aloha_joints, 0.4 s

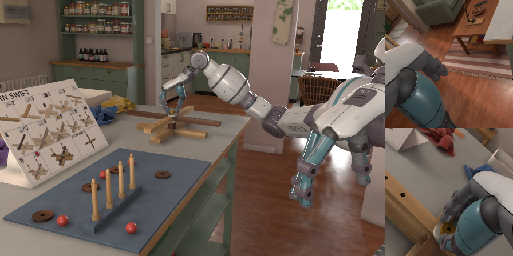R joints 4 65 75 90 63 -91 0, 415 -918 964, 0 0 -100, 85 -53 0, 19, tips 22 38 153, 34 77 154, 9 78 154. L joints 145 54 -75 132 82 -97 77, 585 138 1090, 0 0 -100, -100 0 0, 119, tips 21 14 152, 30 -130 154, 6 -130 154. Torso joints 275. Base. Camera 1025 494 1331, -43 -86 -28, -90 44 3
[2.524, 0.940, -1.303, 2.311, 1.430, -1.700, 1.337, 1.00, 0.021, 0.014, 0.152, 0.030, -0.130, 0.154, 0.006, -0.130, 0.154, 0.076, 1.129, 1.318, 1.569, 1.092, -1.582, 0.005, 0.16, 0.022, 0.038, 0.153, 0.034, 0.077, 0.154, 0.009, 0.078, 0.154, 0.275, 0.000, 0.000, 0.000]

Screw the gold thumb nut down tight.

[2.525, 0.940, -1.302, 2.311, 1.431, -1.700, 1.337, 1.00, 0.021, 0.014, 0.152, 0.030, -0.130, 0.154, 0.006, -0.130, 0.154, 0.054, 1.184, 1.198, 1.694, 0.667, -1.810, 0.906, 0.04, 0.022, 0.048, 0.150, 0.033, 0.071, 0.152, 0.009, 0.072, 0.152, 0.275, 0.000, 0.000, 0.000]
